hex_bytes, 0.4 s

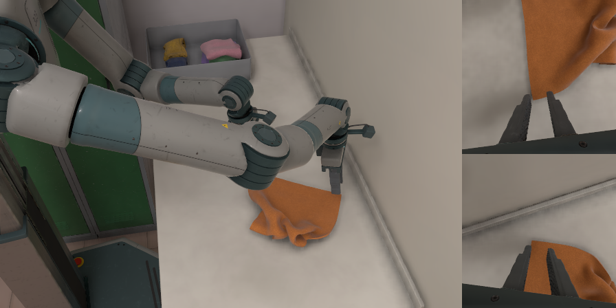R 281 964 778, 19 98 -6, -30 0 -95, 30. L 47 969 861, 17 98 -5, -30 0 -95, 31. Base. Camera 1029, -1 73 68, 100 1 0

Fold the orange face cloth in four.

7FC8018308037CF801C3E80780781A7FF7C3800C25800800800
